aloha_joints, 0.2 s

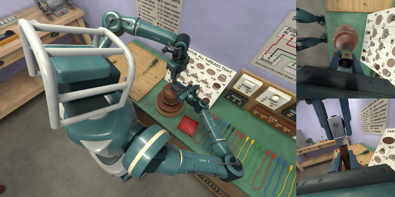R joints 58 53 -79 105 -6 31 -109, 453 -41 262, 16 99 0, 99 -16 0, 22. L joints 122 2 -113 78 -53 79 144, 453 -43 328, 0 -1 -100, 98 -20 0, 33. Torso joints 449. Base. Camera -10 -288 928, 36 37 -85, 67 -74 -3
[2.129, 0.036, -1.965, 1.360, -0.931, 1.375, 2.520, 0.30, 1.009, 0.928, -1.378, 1.827, -0.104, 0.535, -1.895, 0.20, 0.449, 0.000, 0.000, 0.000]

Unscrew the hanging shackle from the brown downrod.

[2.166, 0.017, -2.019, 1.354, -0.875, 1.351, 2.856, 0.21, 1.002, 0.929, -1.371, 1.826, -0.101, 0.540, -1.905, 0.09, 0.449, 0.000, 0.000, 0.000]
